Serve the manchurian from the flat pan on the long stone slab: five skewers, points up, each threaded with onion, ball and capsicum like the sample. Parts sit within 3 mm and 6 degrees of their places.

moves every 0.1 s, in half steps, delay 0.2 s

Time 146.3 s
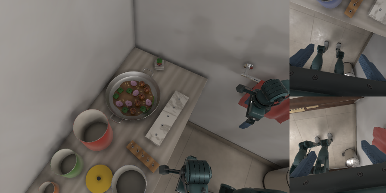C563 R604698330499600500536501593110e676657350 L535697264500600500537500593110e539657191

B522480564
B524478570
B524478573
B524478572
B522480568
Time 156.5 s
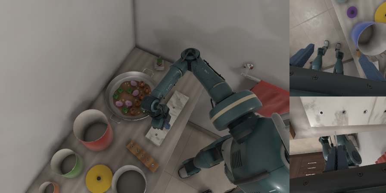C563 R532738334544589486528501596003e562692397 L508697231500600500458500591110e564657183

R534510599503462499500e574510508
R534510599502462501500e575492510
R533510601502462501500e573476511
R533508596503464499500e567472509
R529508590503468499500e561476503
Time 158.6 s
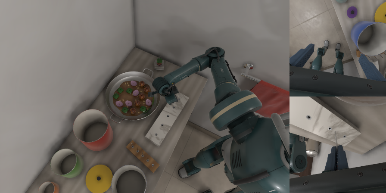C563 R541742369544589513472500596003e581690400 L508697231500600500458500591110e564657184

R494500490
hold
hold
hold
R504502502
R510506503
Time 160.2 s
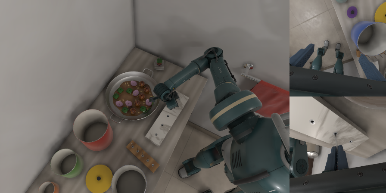C563 R544752368544589513472500596003e583691400 L508697231500600500458500591110e564657184

R498506499
R500502500
hold
hold
R500502500499500502512
hold
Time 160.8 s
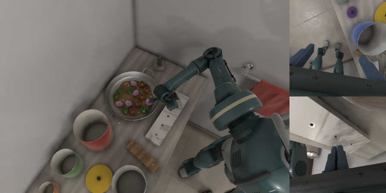C563 R544753368544589513472500596003e582691400 L508697231500600500458500591110e564657184

hold
hold
R500494500500502500511
R498486499500506500500
R496470498500510500500
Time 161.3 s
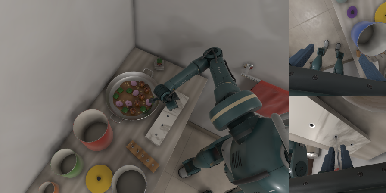C563 R544753368543589513472500596024e583691400 L508697231500600500458500591110e564657184

R492452498498516499500
R492442498498520499500e503500499
R492440498500520500500e498486504
R495448497500518500500e495474506
R496464498500512500500e495474506
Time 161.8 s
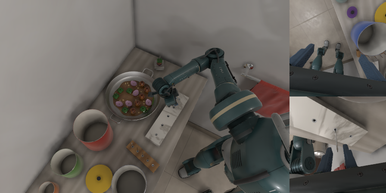C563 R543740368545589505486501599026e584691400 L508697231500600500458500591110e564657183

R498480499501506498500e497486505
Re496494503
R497498501500502500500
hold
R500500500
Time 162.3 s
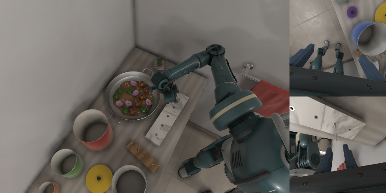C563 R542735367545589503493501600026e583687401 L508697231500600500458500591110e564657183

hold
R500502496
R497506492498502499500
R494508486497504501500
R492510480496506503500e493514496
R491512473495506502500e489520495
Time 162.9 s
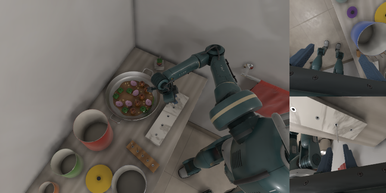C563 R541736365545589501495502600026e582687401 L508697231500600500458500591110e564657183

R487512467493508501500e486524493
R484514461493510501500e482528491
R481516457493512501500e479526492
R481516453492514503500e477526489
R479514447492514503500e475528488
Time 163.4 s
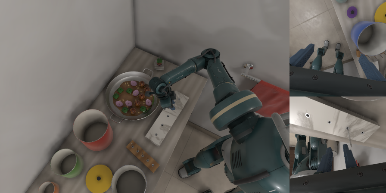C563 R538740356544590492502508600026e577694399 L508697231500600500458500591110e564657183

R478512440491514500500e469528487
R475510437491514500500e463526484
R475508434491514500500e462526481
R475506434492516498500e459524480
R474502431492516498500e455522478
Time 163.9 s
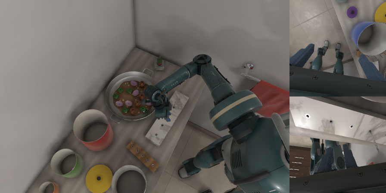C563 R531743338541588479516516597026e568701395 L508697231500600500458500591110e564657183

R474498430495516497500e454518480
R475496432496516498500e454512480
R475492432497516496500e452512476
R476490435497516496500e452506476
R475488437499518497500e452500479
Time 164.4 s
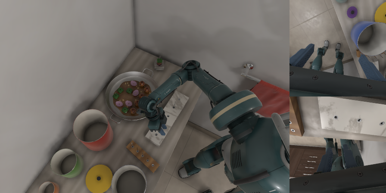C563 R524742321541586470529518594026e555705389 L508697231500600500458500591110e564657183

R477488442502518496500e452494479
R478486445502518496500e454490480
R480484450502518496500e456486481
R480484455504518495500e458482481
R480486459506518496500e460478482
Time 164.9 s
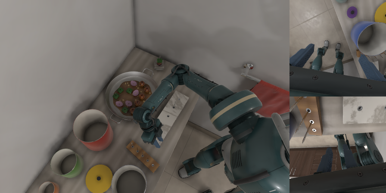C563 R518739306539585465544516588026e543703384 L508697231500600500458500591110e564657183

R480486463506518496500e461476483
R482486469506520496500e468476489
R481484475507520499500e471474490
R482486478507518499500e474474489
R483488480505518498500e478474491
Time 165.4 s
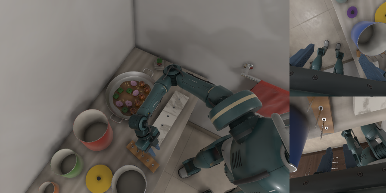C563 R513735296535587465559508580026e533697379 L508697231500600500458500591110e564657183

R483490485505518498500e481474493
R484490488505516498500e483476494
R487490491505514498500e485476495
R488492492504514500500e490482497
R487492494504512500500e491486496
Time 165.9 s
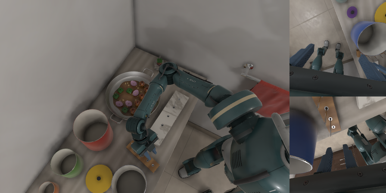C563 R509731292531588465572502570026e527690378 L508697231500600500458500591110e564657183

R489494495504510500500e492484498
R493496496503508499500
R495496497501506498500
R496498498500504500500
hold
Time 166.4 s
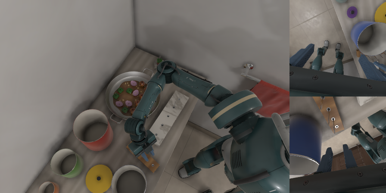C563 R507730291529589465577500564026e526687377 L508697231500600500458500591110e564657183

hold
R499506502
R501514503
R502526501
R500536500
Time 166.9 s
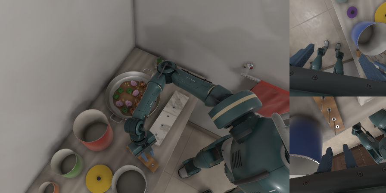C563 R506731291529589464577500563026e526688377 L508697231500600500458500591110e564657183

R500544500
R502548501
R500550500502498501500
R500550500
R500546500
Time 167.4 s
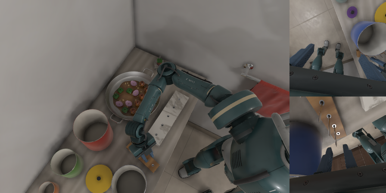C563 R507745291529589465577500564026e527691376 L508697231500600500458500591110e564657183

R502540501500500500495
R499528502
R500518500
R500508500500500500495
hold
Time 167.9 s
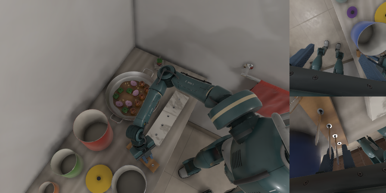C563 R507752291529589465577500564021e527694375 L508697231500600500458500591110e564657183

R499500502500500500497
hold
R500500500500500500496
hold
R500500500500500500497
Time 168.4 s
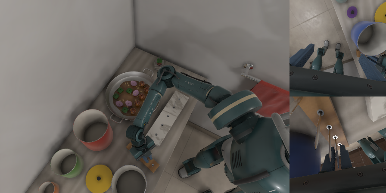C563 R507753291529589465577500564009e527695375 L508697231500600500458500591110e564657183

hold
R500500500500500500497
hold
hold
R500500500500500500505
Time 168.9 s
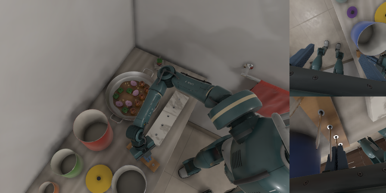C563 R507753291529589465577500564003e527695375 L508697231500600500458500591110e564657183

hold
hold
hold
hold
R500492500
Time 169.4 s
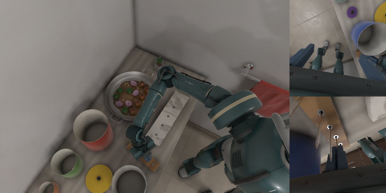C563 R507753291529589465577500564003e527695375 L508697231500600500458500591110e564657183

R500480500
R498464499
R500452500
R506444510500498500500
R513444524500496500500
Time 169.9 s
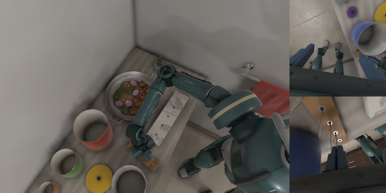C563 R507746291529589465577500564003e527692376 L508697231500600500458500591110e564657183

R522450546500490500500
R532456567500486500500
R541464585499482497500
R545468594499480497500
R546470596501480498500
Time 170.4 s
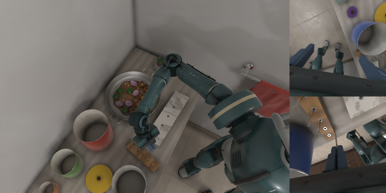C563 R513733305532589468570500571003e535680387 L508697231500600500458500591110e564657183

R546470596500478500500
R544468595500478500500e575414533
R544468597501480498500e578418523
R545468598501480498500e583426516
R545470598501478498500
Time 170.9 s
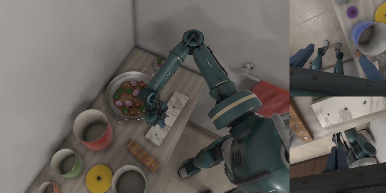C563 R525725331537589475555500584003e555656398 L508697231500600500458500591110e564657183

R545470598500478500500
R546472596500480500500
R545476598500478500500
R545486598501478498500
R541506589501480498500
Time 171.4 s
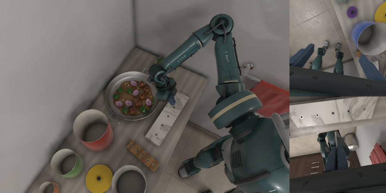C563 R538717358541589483538501593003e578640398 L508697231500600500458500591110e564657183

R536530580502480501500
R528560565502482501500
R522580551503484499500
R515586537501486498500
R510582525500488500500
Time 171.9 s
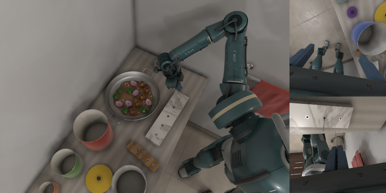C563 R546728377544589490522500598003e584638397 L508697231500600500458500591110e564657183

R505562516501492503500
R505538509502496501500
R503518504
R502506501500498500500
hold
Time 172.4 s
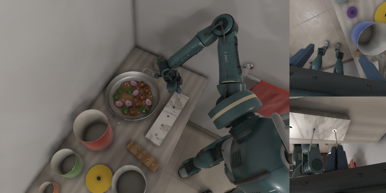C563 R548743381545589493515500599003e578643399 L508697231500600500458500591110e564657183

R500498500
hold
hold
R504502497
R510504494
R513506491
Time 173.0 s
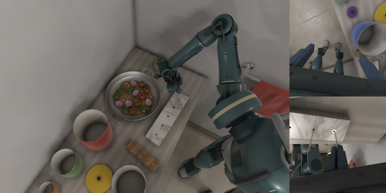C563 R548743381545589493515500599003e578642399 L508697231500600500458500591110e564657183

R516510490
R512516493
R509520495e496512505
R503522499
R500524500
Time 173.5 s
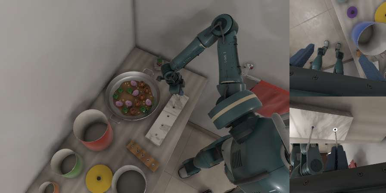C563 R552746379545589493515500599003e578643399 L508697231500600500458500591110e564657183

R500526500
R500524500
R500518500
R500512500
hold
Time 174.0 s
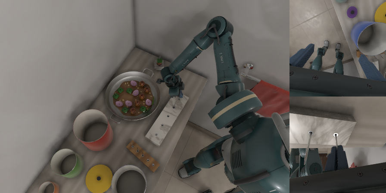C563 R552753379545589493515500599003e574646400 L508697231500600500458500591110e564657183

hold
hold
hold
R500500500500502500512
hold
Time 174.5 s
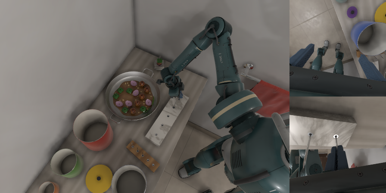C563 R552753379545589493515500599003e574646400 L508697231500600500458500591110e564657183

R500500500500500500500
hold
R500498500500500500511
R497492501
R493480501
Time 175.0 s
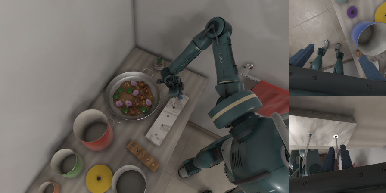C563 R552753379545589493516500599024e574646400 L508697231500600500458500591110e564657183

R486462502
R479448501
R474438494500502500500
R469436481500504500500e517494497
R464444460500508500500
